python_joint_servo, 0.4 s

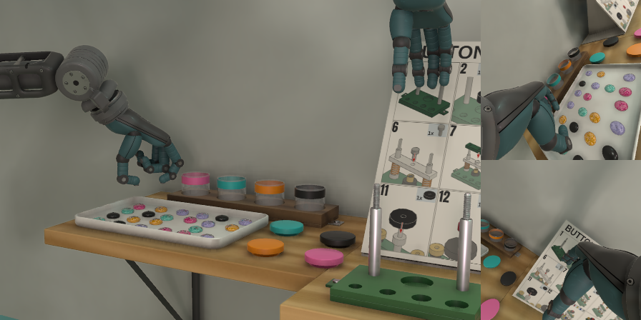R joints 13 132 -52 144 22 -17 94, 331 -415 250, 0 0 -100, 100 0 0, 96, tips 15 -12 123, 21 106 124, 4 106 125, -13 107 122. L joints 15 38 -63 122 8 -63 39, 354 39 55, 0 0 -100, -84 55 0, 21, tips 17 -22 106, 17 -72 108, 6 -44 74, -10 -40 66. Torso joints 518. Camera -616 -686 312, 86 48 -17, 49 -87 0
right.servo_j([0.231, 2.296, -0.900, 2.507, 0.382, -0.299, 1.632])
right.gripper.move(0.096)
right.move_thumb(0.015, -0.012, 0.123)
right.move_index(0.021, 0.106, 0.124)
right.move_middle(0.004, 0.106, 0.125)
right.move_ring(-0.013, 0.107, 0.122)
left.servo_j([0.262, 0.665, -1.103, 2.123, 0.133, -1.094, 0.684])
left.gripper.move(0.021)
left.move_thumb(0.017, -0.022, 0.106)
left.move_index(0.017, -0.072, 0.108)
left.move_middle(0.006, -0.044, 0.074)
left.move_ring(-0.010, -0.040, 0.066)
torso.move(0.518)

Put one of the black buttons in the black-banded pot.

left.servo_j([0.250, 0.679, -1.122, 2.072, 0.136, -1.006, 0.648])
left.move_middle(0.007, -0.044, 0.074)
